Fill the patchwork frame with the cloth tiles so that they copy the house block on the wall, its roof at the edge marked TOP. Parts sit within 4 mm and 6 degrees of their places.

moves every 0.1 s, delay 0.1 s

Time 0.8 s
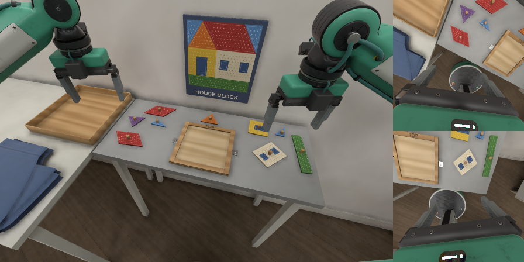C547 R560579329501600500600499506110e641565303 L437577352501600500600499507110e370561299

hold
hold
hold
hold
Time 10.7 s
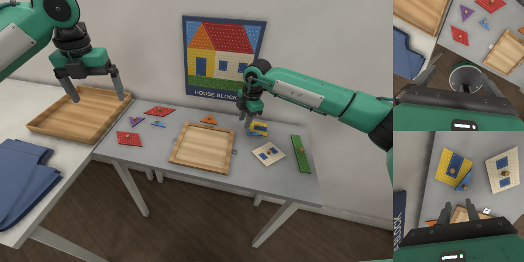C546 R554628384500600500529500404036e622574320 L436576353501600501600499507110e369561301

R525499494
R515499496
R506500498
hold
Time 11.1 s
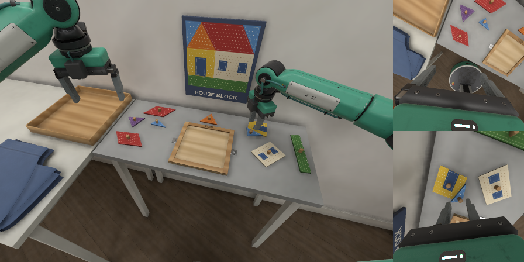C546 R561628383500600500529500404036e627574316 L436576353501600501600499507110e369561301

hold
hold
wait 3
R499500499506500498500
R498503498512500496500
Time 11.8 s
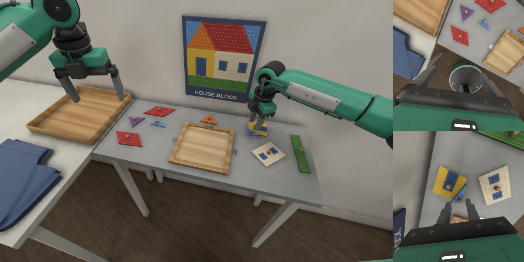C546 R561628383500600500529500404036e627574316 L436576353501600501600499507110e369561301

R497509496514500496500
R496514495514500496500
R497516497514500495500
R499515500513500495500
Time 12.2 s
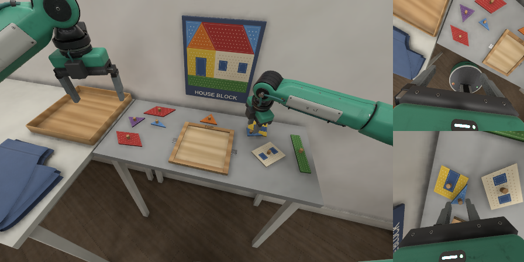C546 R560633382508597522529519406036e630576313 L436576353501600501600499507110e369561301

R500510500508500497500
R500505499
hold
hold
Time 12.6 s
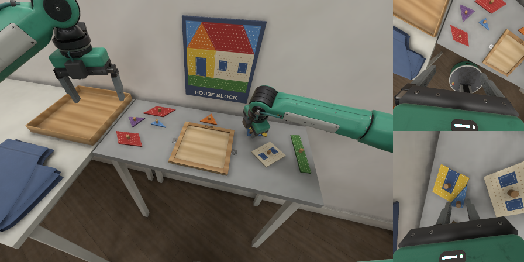C546 R559637382511594531530527409036e630577312 L436576353501600501600499507110e369561301

R500499499500500500464
hold
hold
hold
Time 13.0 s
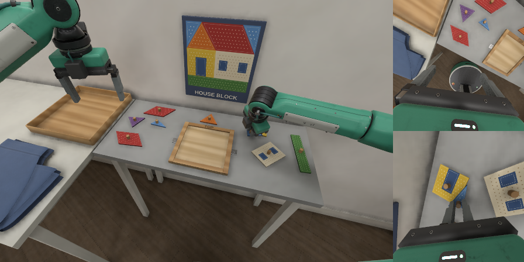C546 R559637382511594531530527409012e630578312 L436576353501600501600499507110e369561301

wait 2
R500495499
R500489499
R499480500500501500500
R496475500500504501500
